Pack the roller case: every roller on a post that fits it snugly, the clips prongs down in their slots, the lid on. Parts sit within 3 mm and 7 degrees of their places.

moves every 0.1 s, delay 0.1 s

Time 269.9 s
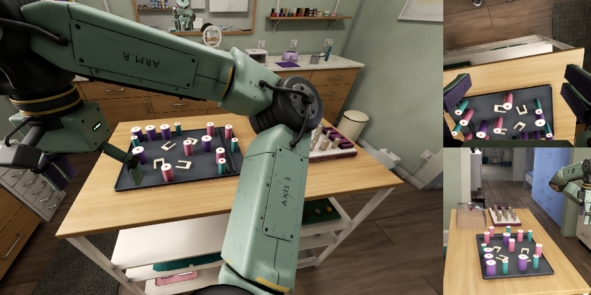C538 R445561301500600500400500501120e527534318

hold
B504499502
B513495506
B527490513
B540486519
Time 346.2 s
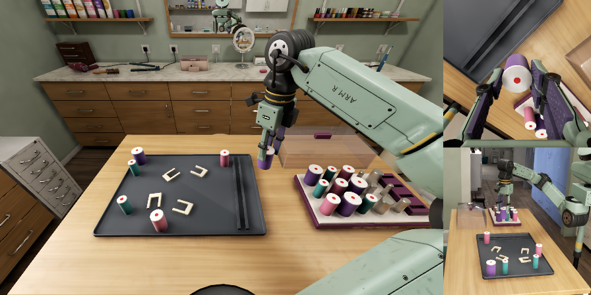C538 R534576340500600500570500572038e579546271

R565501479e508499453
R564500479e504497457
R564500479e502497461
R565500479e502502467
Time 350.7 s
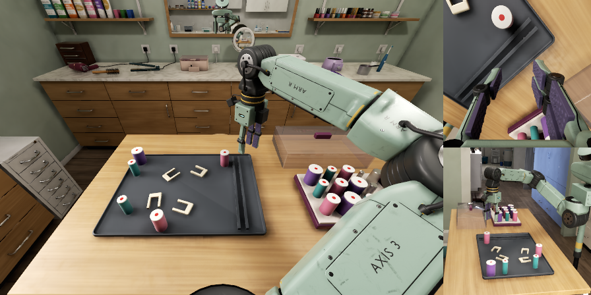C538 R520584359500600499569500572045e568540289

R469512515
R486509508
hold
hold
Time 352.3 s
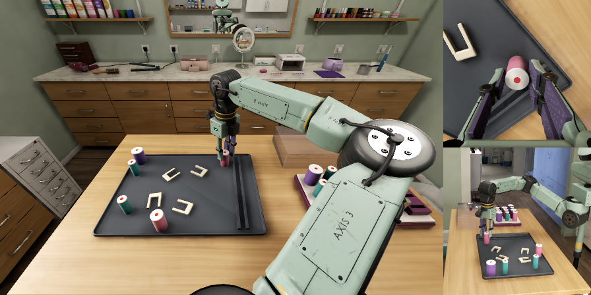C538 R502601368500600500570500572031e562545300

R500487500
R500472500
R501456500500500500490
R506447498e495487497
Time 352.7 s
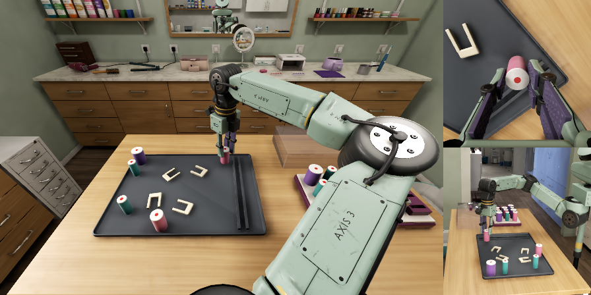C538 R502595368500600500570500572030e561543300

R524455491e508498490
R543470484
R555487481
R559496479
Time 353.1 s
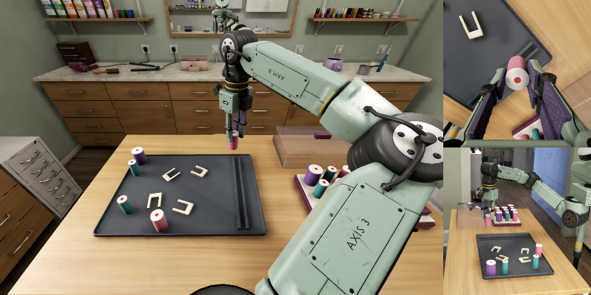C538 R512577364500600500570500572030e564540294

R560500478e525502459
R559500478e521502460
R560500478
R559501479
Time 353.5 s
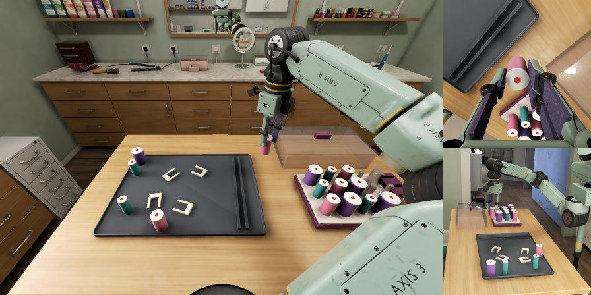C538 R537575355500600500570500572030e575542277

R559501479
R560500478
R560499478
R559500479e506502472
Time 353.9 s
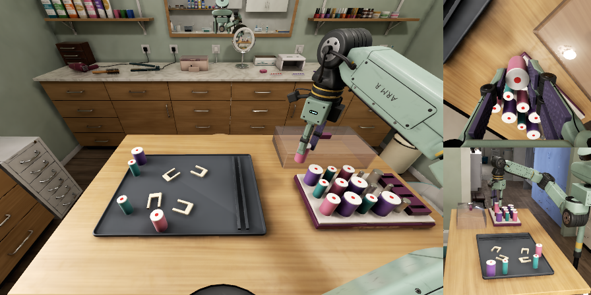C538 R563576346500600500570500572030e582546263

R558501479e503498475
R558500479
R559500479e501499482
R556501480e498493485
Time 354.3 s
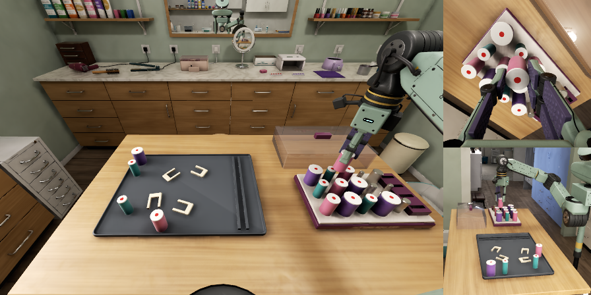C538 R588576337500600500570500572030e584547253

R546503483e499495489
R532505488e501501494
R516504495e501502497
Re500500499
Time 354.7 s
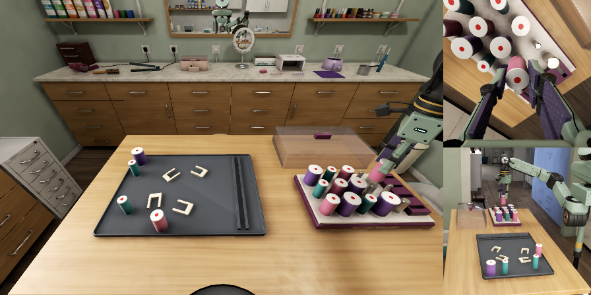C538 R607577330499600500570500572030e584546248

hold
hold
R500510500
R500520500
